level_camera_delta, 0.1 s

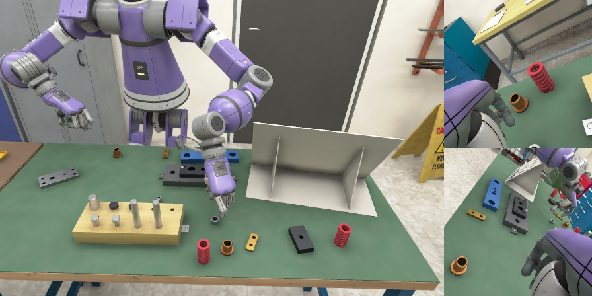R -449 489 832, 0 100 0, 96 0 -26, 26, tips 16 18 107, 16 75 108, 6 43 75, -10 40 66. L 1 579 588, -1 100 0, -39 -1 92, 33, tips 16 -14 109, 15 -81 113, 6 -44 74, -10 -40 66. Base. Camera 632, 2 55 84, 100 -3 0

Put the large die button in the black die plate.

R500500500500500500499t500500500i500500500m500500500r500500500 L501517497499489499495t500496498i500501501m500500500r500500500
